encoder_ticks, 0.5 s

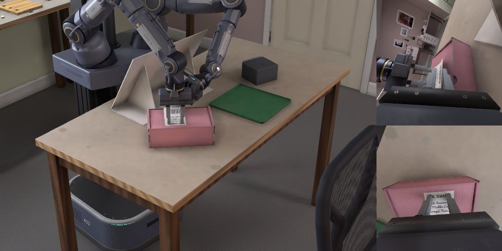R joints -11 54 -12 84 -15 44 55, 542 -167 893, 0 0 -100, -65 -76 0, 36. L joints 22 78 33 96 -126 -25 -44, 473 -99 902, 8 -95 -30, -31 26 -92, 14. Torso joints 586. Base. Camera 1837 -1409 1897, -61 62 -50, 71 70 0
1927,2665,1913,3008,1878,2551,2670,36,2295,2930,2424,3138,613,1762,1548,14,586,0,0,2048

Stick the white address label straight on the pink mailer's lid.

1927,2666,1913,3010,1878,2548,2670,36,2230,2880,2301,3032,497,1507,1752,14,586,0,0,2048
